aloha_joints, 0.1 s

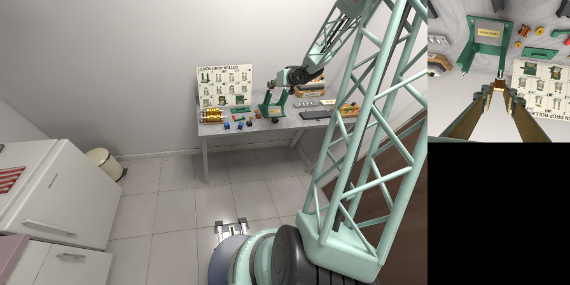R joints 25 39 111 134 28 26, 949 -303 232, 80 0 -60, 0 100 0, 30. Torso joints 166. Base. Camera 57 201 741, 64 -8 -76, -12 -99 0
[0.436, 0.678, 1.942, 2.344, 0.487, 0.462, 0.17, 0.166, 0.000, 0.000, 0.000]

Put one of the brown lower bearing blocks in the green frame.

[0.436, 0.704, 1.947, 2.383, 0.509, 0.418, 0.11, 0.166, 0.000, 0.000, 0.000]
